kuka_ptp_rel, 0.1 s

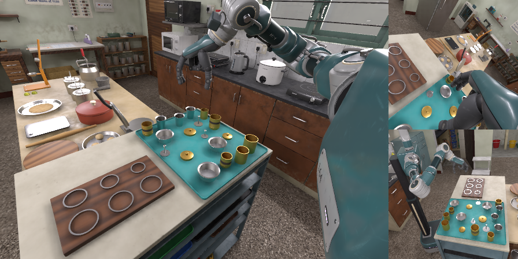R joints 65 78 -39 133 -106 91 -128, 432 -261 368, 0 0 -100, 100 -5 0, 73, tips 15 2 124, 24 89 126, 6 91 125, -10 40 66, -22 39 60. Torso joints 839. Base. Camera 207 234 559, 33 -76 -56, -90 -43 5

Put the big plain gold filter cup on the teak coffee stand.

PTP_REL {A1 -3.15, A2 6.12, A3 -1.45, A4 1.72, A5 -0.37, A6 -6.48, A7 0.40}
GRIP(70.5)
SET_ring({ring_x -1.0, ring_y 0.0, ring_z 0.2})
